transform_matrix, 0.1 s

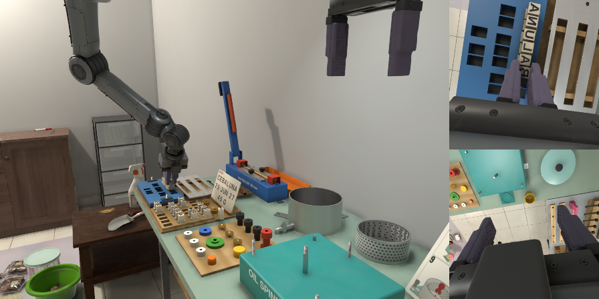R 339 -412 460, 0 0 -100, 0 -100 0, 94. L 276 388 71, 0 50 -87, 100 0 0, 16. Base. Camera -26 -740 455, 41 88 -23, 90 -43 -2
right matrix: 1.000 0.001 0.000 0.339 0.001 -1.000 0.000 -0.412 0.000 0.000 -1.000 0.460; gripper: 0.094
left matrix: -0.003 1.000 -0.003 0.276 0.868 0.004 0.497 0.388 0.497 -0.001 -0.868 0.071; gripper: 0.016
base: 0.000 0.000 0.000

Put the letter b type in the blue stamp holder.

left matrix: 0.004 1.000 0.002 0.276 0.868 -0.004 0.497 0.388 0.497 -0.001 -0.868 0.066; gripper: 0.010
